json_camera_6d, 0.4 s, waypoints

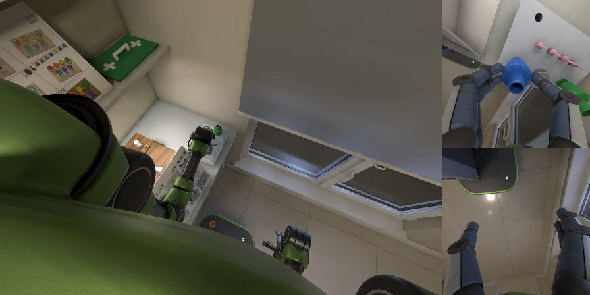R 250 474 792, 5 38 92, 42 -85 33, 126, tips 0 -75 146, 12 74 147, -12 74 147. L -73 -2 956, 0 47 88, 5 -88 47, 44, tips 0 32 145, 12 -29 147, -12 -29 146. Base. Head 25 62. Camera 991, 0 -47 -88
{"right": {"position": [0.250, 0.474, 0.792], "rotation": [-0.908, -0.369, 0.197, 0.416, -0.848, 0.329], "gripper": 0.126, "thumb": [0.000, -0.075, 0.146], "index": [0.012, 0.074, 0.147], "middle": [-0.012, 0.074, 0.147]}, "left": {"position": [-0.073, -0.002, 0.956], "rotation": [-0.999, -0.039, 0.025, 0.046, -0.881, 0.472], "gripper": 0.044, "thumb": [0.000, 0.032, 0.145], "index": [0.012, -0.029, 0.147], "middle": [-0.012, -0.029, 0.146]}, "base": [0.000, 0.000, 0.000], "head": [0.436, 1.082]}

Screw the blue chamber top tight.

{"right": {"position": [0.250, 0.474, 0.791], "rotation": [-0.908, -0.369, 0.197, 0.416, -0.848, 0.328], "gripper": 0.126, "thumb": [0.000, -0.075, 0.146], "index": [0.012, 0.074, 0.147], "middle": [-0.012, 0.074, 0.147]}, "left": {"position": [-0.073, -0.002, 0.957], "rotation": [-0.872, 0.434, -0.228, -0.490, -0.768, 0.412], "gripper": 0.051, "thumb": [0.000, 0.035, 0.146], "index": [0.012, -0.033, 0.147], "middle": [-0.012, -0.032, 0.147]}, "base": [0.000, 0.000, 0.000], "head": [0.437, 1.082]}
